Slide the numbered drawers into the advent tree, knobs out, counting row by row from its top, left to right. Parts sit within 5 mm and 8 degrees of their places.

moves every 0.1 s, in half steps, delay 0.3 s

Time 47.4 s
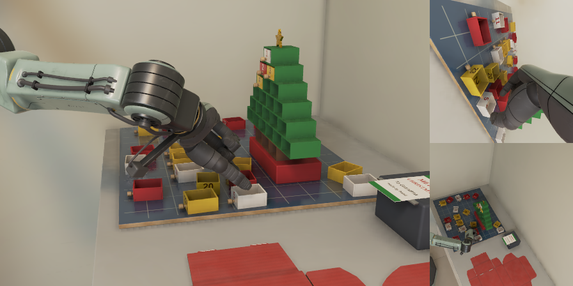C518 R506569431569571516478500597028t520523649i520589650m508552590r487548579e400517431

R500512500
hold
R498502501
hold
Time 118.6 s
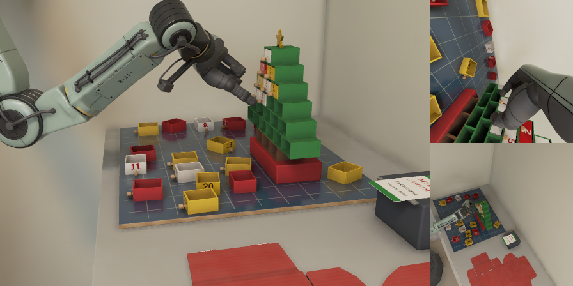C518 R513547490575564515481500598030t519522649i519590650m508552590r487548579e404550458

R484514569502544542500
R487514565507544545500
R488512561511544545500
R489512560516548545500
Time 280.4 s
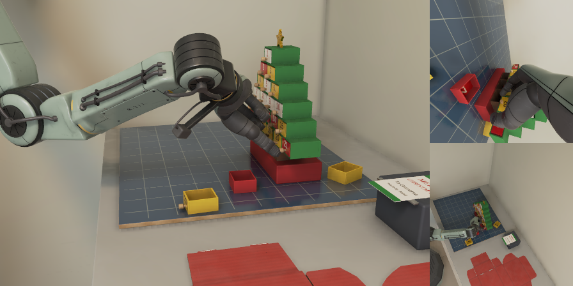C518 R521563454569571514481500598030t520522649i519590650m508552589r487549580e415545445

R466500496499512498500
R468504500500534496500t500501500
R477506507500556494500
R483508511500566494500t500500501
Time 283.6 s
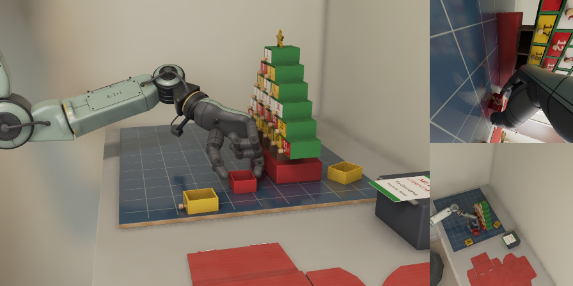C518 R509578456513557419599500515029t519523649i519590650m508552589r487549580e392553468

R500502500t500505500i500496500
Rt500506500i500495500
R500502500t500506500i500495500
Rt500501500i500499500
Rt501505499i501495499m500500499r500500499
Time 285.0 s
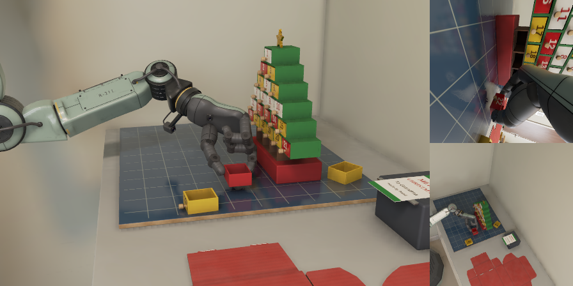C518 R506575456515557419598500518022t519528649i520586650m508552583r487549574e388554466

R488498529494446496500
R491498521496456495500
R494500517496460495500m500502499r500501498
R495500515499464496500
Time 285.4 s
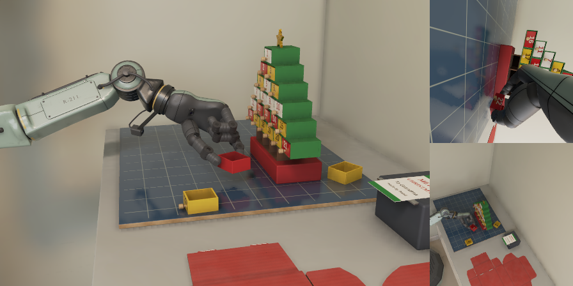C518 R502572463547553429583501555022t519528649i520586650m508552579r487550571e371556461

R494500513499466496500
R496500512499468496500
R496502512499470496500
R496500512499470496500
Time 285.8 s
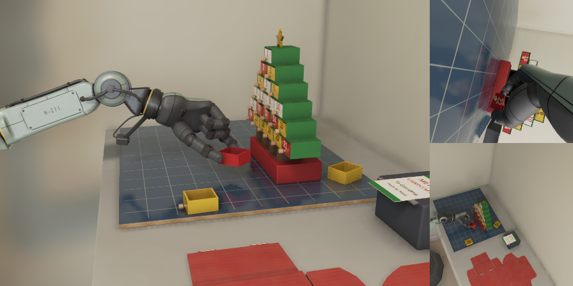C518 R501571468570549448560500580023t519528649i520586650m508554576r487551568e362555459

R497500514499468496500
R499500513499466496500
R499500513499466496500
R498500518500462496500
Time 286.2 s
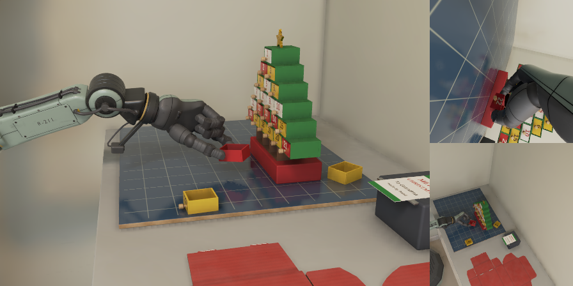C518 R501571472580546463542500591023t519528649i520586650m508554576r487551568e360555460

R501500523500454496500
R502500527500446494500
R509500529500444494500
R516500528502448493500
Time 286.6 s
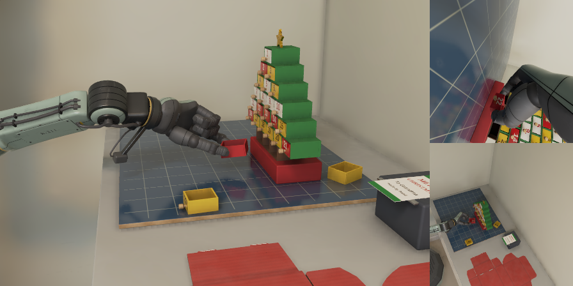C518 R500571477590543490511499599023t519528649i520586650m508554576r487551568e362555461

R519498520501466497500
R521500509500486500500
R513500506
R503500503
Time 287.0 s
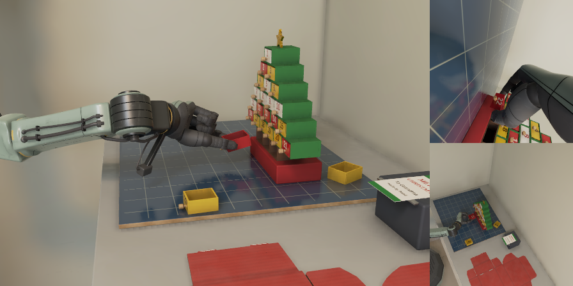C518 R502570484590537522476500597023t519528649i520586650m508554576r487551568e377555459

hold
hold
R511498500500498500500
R520496503500496500500
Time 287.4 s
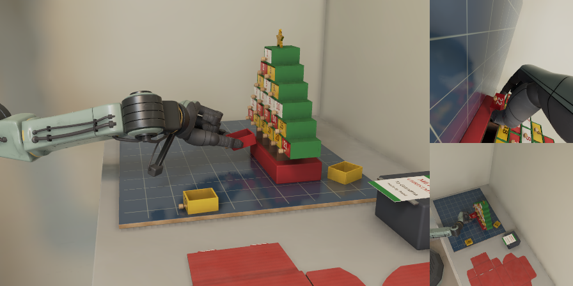C518 R505570485589537528470500595023t519528649i520586650m508554576r487551568e382555458

R517498504
R509502501
R505506496
R504510494499500503500
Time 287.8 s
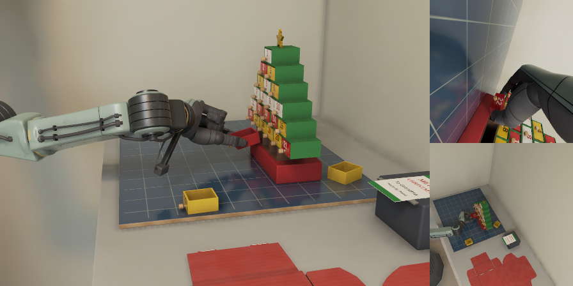C518 R508570486588537529468500595023t519528649i520586650m508554576r487551568e385555458

R507504497498502505500
R512496504497504508500
R519488510495508515500
R525482514494512522500
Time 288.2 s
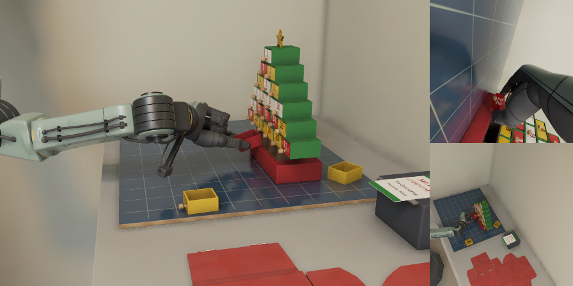C518 R509571485588539529469500595023t519528649i520586650m508554576r487551568e387554457

R530484516496514523500
R529488512497512519500
R516494507497506510500
R505498502
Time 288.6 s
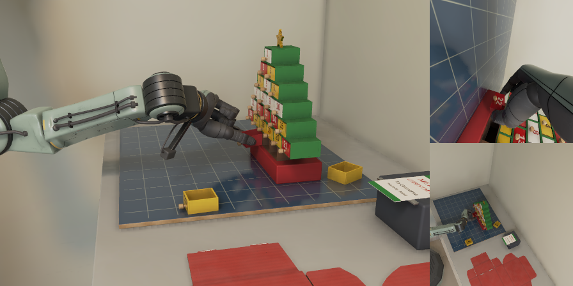C518 R513569487584550521475500597023t519528649i520586650m508554576r487551568e391554457

hold
hold
Rt501508499i501492499r500501500
Rt500503500i500497500
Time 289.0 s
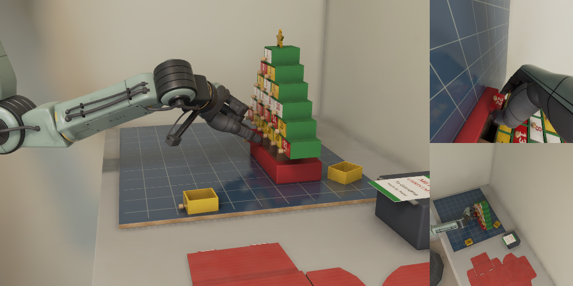C518 R516568488581556517479500598023t519528649i520586650m508554576r487551568e396552458

Rt500499500i500501500r500499500
Rr500499500
Rt500499500i500501500
Rt500499500
Rt500497500i500503500
hold
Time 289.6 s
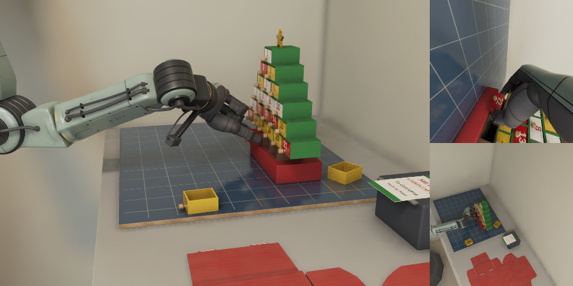C518 R516568488581556517479500598025t519526649i519587650m508554576r487550568e396552458

Rm500500501r500500501
Rt500498500i500500499m500499506r500499506
R496500500i500499500m500500507r500499508
R480500497t501499500m500500507r500500508
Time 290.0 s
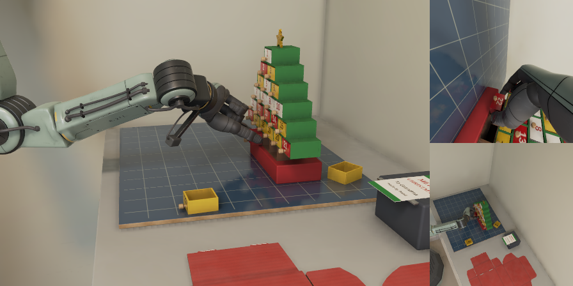C518 R516568488581556517479500598029t519524649i519590650m508554576r487550568e396552458

R464500497499502503500m500500507r500499506
R458506508r500499504
R462516524r500499503
R477516535500502500500m500500502
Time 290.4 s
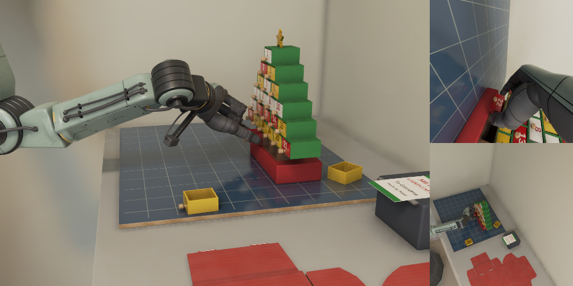C518 R514568488581556517479500598030t519522649i519590650m508554583r487549575e394553458

R494510539
R511502528m500499502
R522496513
R525496503
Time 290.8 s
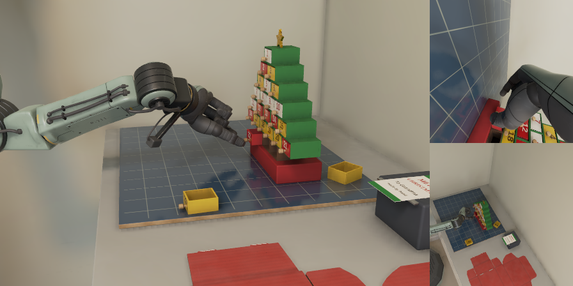C518 R507570492581557516481500598030t520522649i519590650m508553588r487548579e386554459

R522498502
R516498502
R508500503
hold
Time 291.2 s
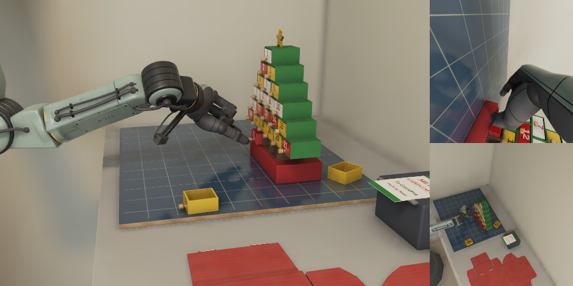C518 R510571496581557515481500598030t520522649i519590650m508552590r487549580e390554460

hold
R483500496
R465498488t500501500
R459496467
